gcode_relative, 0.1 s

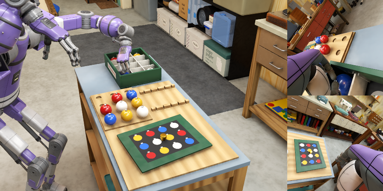R 489 -271 408, 0 0 -100, 100 0 0, 96, tips 15 -12 123, 21 106 124, 4 106 125, -13 107 122. L 494 286 69, 21 -3 -98, -1 100 -3, 0, tips 18 -35 107, 18 -56 109, 6 -44 63, -10 -43 56. Base. Camera 1016 -1058 825, -26 81 -53, 96 29 -2

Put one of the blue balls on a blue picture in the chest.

T2 G91 G1 X0.0 Y0.0 Z-2.1
